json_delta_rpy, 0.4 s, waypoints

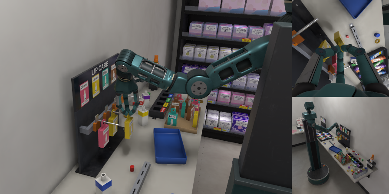R 44 537 245, 0 -10 -100, -87 -49 5, 0, tips 0 -7 152, 9 5 153, -7 4 152. Base. Camera -781 243 708, 88 24 -41, 28 -96 5

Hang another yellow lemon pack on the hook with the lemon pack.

{"arm": {"position": {"x": 0.9, "y": 19.6, "z": 3.3}, "rotation": {"roll": 0.0, "pitch": 0.2, "yaw": 0.0}, "thumb": {"thumb_x": 0.0, "thumb_y": 7.1, "thumb_z": -3.9}, "index": {"index_x": -13.9, "index_y": -7.0, "index_z": -8.2}, "middle": {"middle_x": 10.1, "middle_y": -3.1, "middle_z": -5.2}}, "base": {"forward": 0.1, "left": 0.0, "turn_left": 0.0}}
